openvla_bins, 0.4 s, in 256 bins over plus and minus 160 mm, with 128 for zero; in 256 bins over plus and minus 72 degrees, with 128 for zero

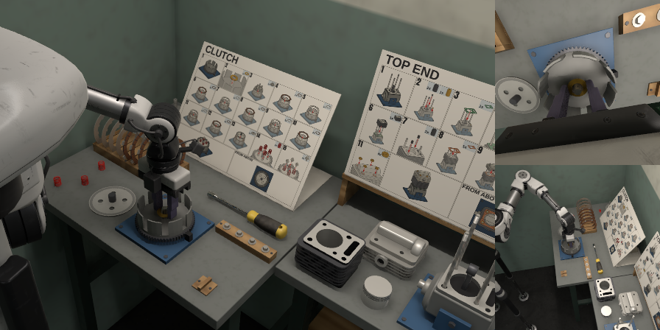R -183 97 1170, -7 80 59, 79 40 -46, 32. Base. Camera 1643, 6 -80 -59

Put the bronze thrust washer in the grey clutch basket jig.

128 133 132 128 128 128 0 128 128 128
